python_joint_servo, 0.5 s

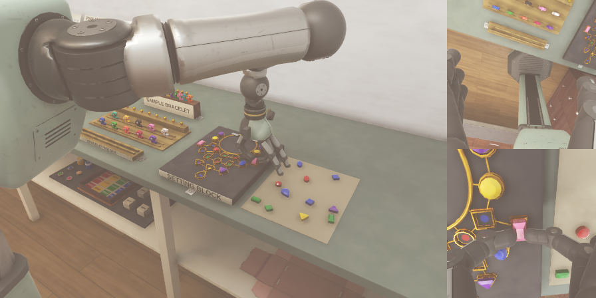R joints 98 55 -120 101 -69 -2 -122, 496 -365 34, -1 -6 -100, -24 -97 6, 7, tips 0 -14 129, 23 90 139, 0 11 131, -23 89 139. L joints 152 4 -140 72 -85 69 -139, 542 142 495, 0 0 -100, 0 -100 0, 126, tips 0 76 145, 23 -74 147, 0 -74 147, -23 -74 147. Torso joints 728. Base. Camera -313 -558 589, 80 29 -53, 33 -94 -1
right.servo_j([1.717, 0.963, -2.092, 1.759, -1.207, -0.027, -2.125])
right.gripper.move(0.007)
right.move_thumb(0.000, -0.014, 0.129)
right.move_index(0.023, 0.090, 0.139)
right.move_middle(0.000, 0.011, 0.131)
right.move_ring(-0.023, 0.089, 0.139)
left.servo_j([2.654, 0.078, -2.447, 1.262, -1.476, 1.208, -2.428])
left.gripper.move(0.126)
left.move_thumb(0.000, 0.076, 0.145)
left.move_index(0.023, -0.074, 0.147)
left.move_middle(0.000, -0.074, 0.147)
left.move_ring(-0.023, -0.074, 0.147)
torso.move(0.728)
base.move(0.000, 0.000, 0.000)

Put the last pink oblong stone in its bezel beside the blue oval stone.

right.gripper.move(0.015)
right.move_thumb(0.000, -0.017, 0.129)
right.move_index(0.023, 0.095, 0.135)
right.move_middle(0.000, 0.015, 0.131)
right.move_ring(-0.023, 0.094, 0.136)
